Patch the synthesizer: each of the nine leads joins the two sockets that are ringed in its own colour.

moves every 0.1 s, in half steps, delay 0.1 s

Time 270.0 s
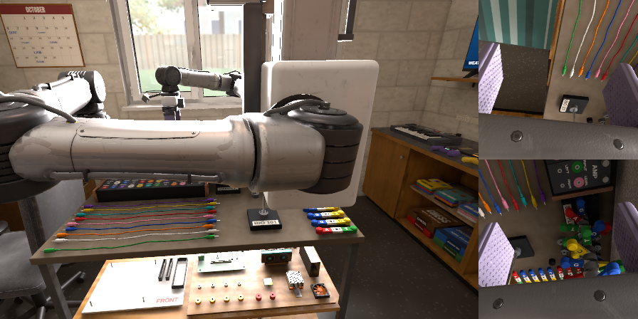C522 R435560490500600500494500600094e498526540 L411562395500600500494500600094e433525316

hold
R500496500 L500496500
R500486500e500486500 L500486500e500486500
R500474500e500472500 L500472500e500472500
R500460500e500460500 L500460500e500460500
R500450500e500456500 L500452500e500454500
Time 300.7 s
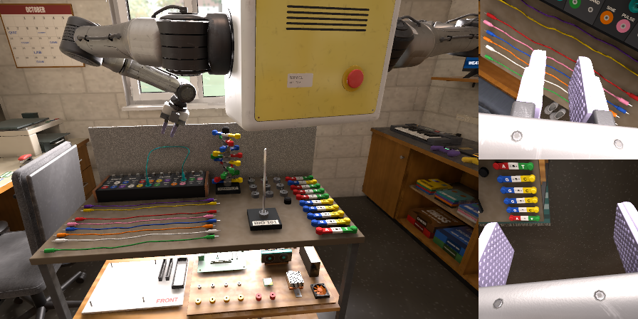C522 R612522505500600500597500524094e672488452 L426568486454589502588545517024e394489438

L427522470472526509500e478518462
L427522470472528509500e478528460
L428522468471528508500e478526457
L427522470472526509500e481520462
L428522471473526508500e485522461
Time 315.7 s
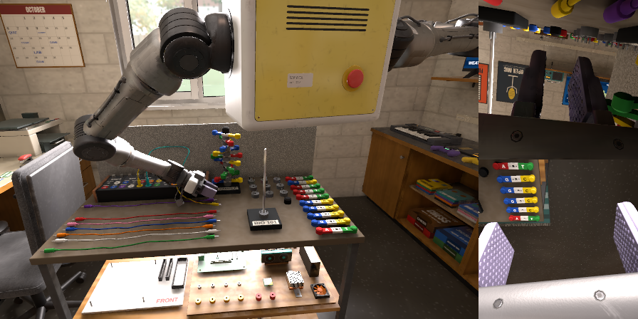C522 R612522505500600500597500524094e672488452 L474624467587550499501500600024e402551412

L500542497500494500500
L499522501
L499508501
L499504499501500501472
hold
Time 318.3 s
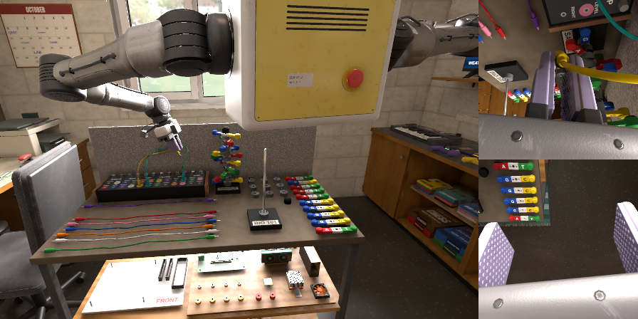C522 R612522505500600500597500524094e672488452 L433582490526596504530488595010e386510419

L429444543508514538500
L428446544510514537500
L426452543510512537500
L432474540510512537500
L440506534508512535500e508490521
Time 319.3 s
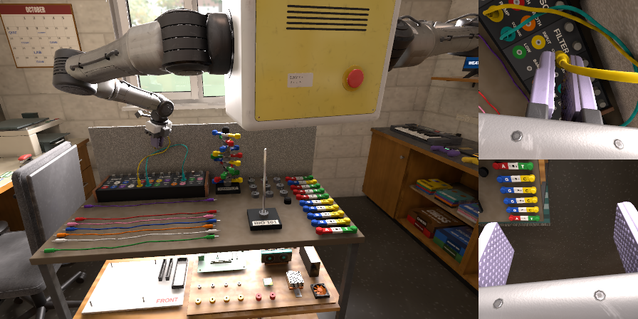C522 R612522505500600500597500524094e672488452 L411587503469593521554500584010e389508428

L505612494506506520500e529554530
L504596484e522548515
L503578473500502503500e513540498
L502554466e504526490
L503534467
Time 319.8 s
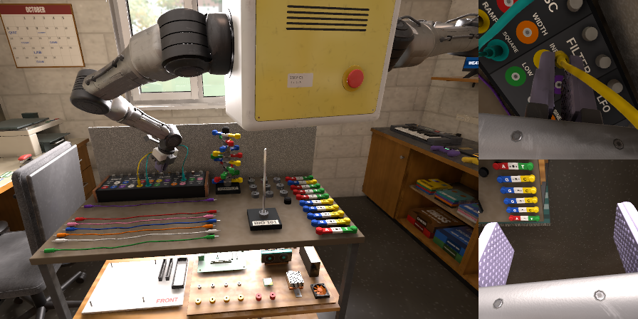C522 R612522505500600500597500524094e672488452 L412613498458587525557504582010e396523432

L502514480
hold
L500500500
hold
hold
L499504499503500503500
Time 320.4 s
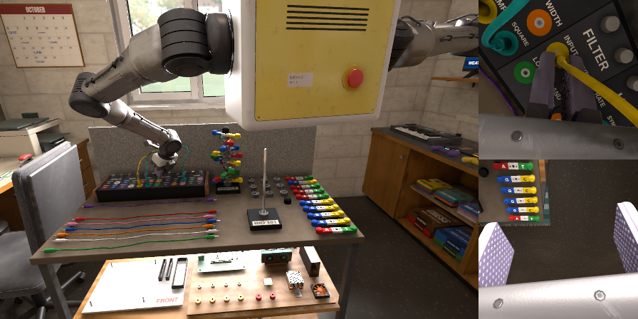C522 R612522505500600500597500524094e672488452 L412615496458587525557504582010e395524431

L499510499504500504500
L500512497
L500512500
L499512501
L500514500
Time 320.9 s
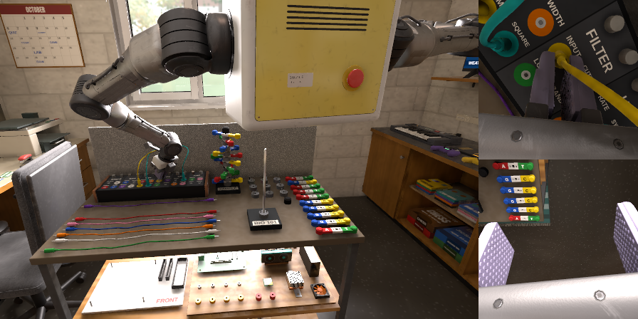C522 R612522505500600500597500524094e672488452 L412617496457586527557503582010e396525431

L500516497
L500520494499500499500
L498522493497500497500
L500526492
L500528489494500497500
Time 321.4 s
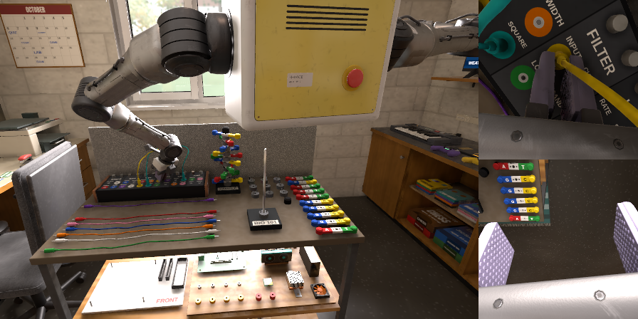C522 R612522505500600500597500524094e672488452 L412619496457586528558503582010e397527431

L501526487
L501524487
hold
hold
L500514492497498497500
L500506494499498499500
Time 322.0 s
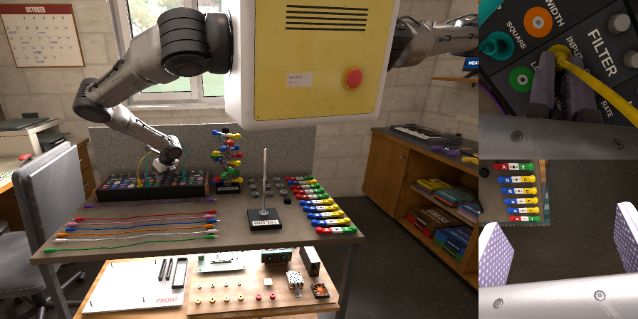C522 R611522505500600500597500524094e672488452 L412620496457586528558503582010e397528431

L500500497
L500498500499500499510
hold
hold
hold
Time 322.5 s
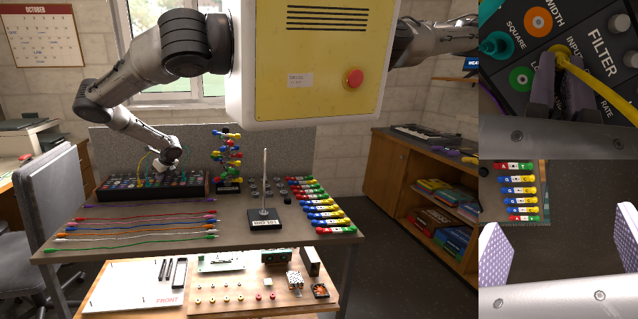C522 R612522505500600500597500524094e672488452 L412620496457586528557502582011e397528431

hold
hold
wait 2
L503466497500500500521e489476497
L505434494499502501500e480458495
L507418493490510505500
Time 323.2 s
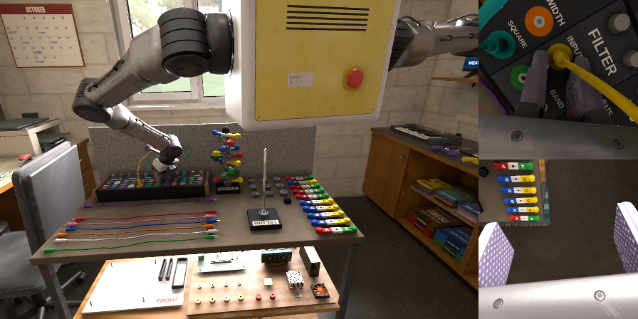C522 R612522505500600500597500524094e672488452 L412618496457586527557503582020e396526431

L505424489480518506500
L505432491475524509500
L501440493472526509500
L501446493472528509500
L500448492472528509500e495458506
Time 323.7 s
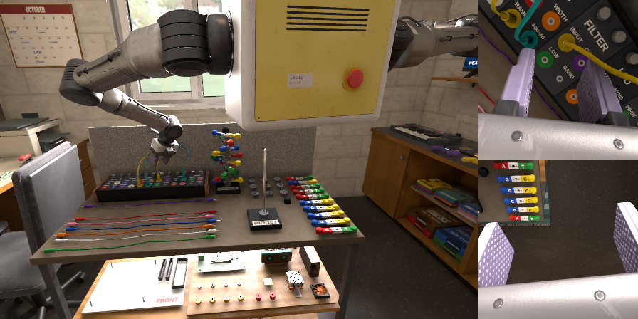C522 R612522505500600500597500524094e672488452 L414599493456587520569519570041e392514430

L495450487472528509500e496456507
L488450486473528511500e494462500
L475458479472528512500
L464470474471528511500
L457486476472528509500
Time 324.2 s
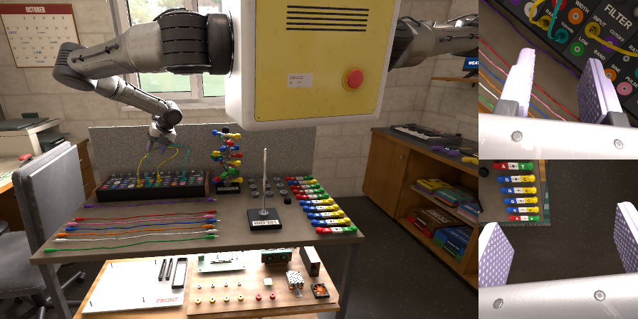C522 R612522505500600500597500524094e672488452 L411586490451587511581540543041e390504430

L453500477472528509500
L451512476472528509500
L453516477473528511500
L454516479473528511500
L456516480473528511500e495510487
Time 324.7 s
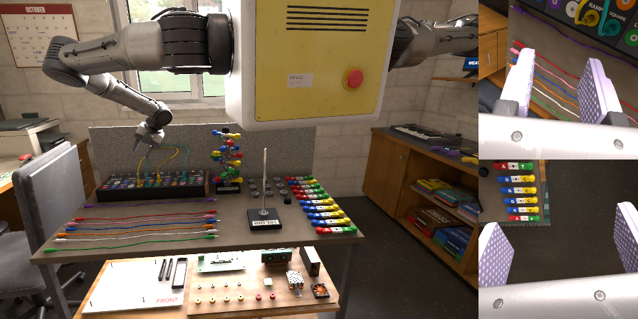C522 R612522505500600500597500524094e672488452 L399586484445584503583554510041e388502425

L454516481472528509500
L454518479471528511500e495516485
L454516481472528512500e497520486
L456518480473528511500e497512489
L454518481472528509500e497510489
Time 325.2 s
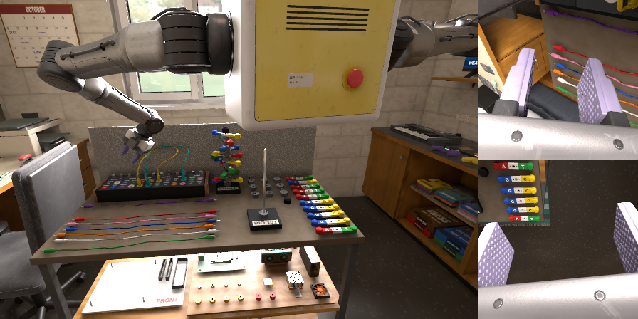C522 R612522505500600500597500524094e672488452 L387590479437578497576560475041e386505422

L454516481472528509500e497516486
L456516483473528511500
L456518483473528511500
L456518483473528511500e497512486
L456518483472528509500e497518483
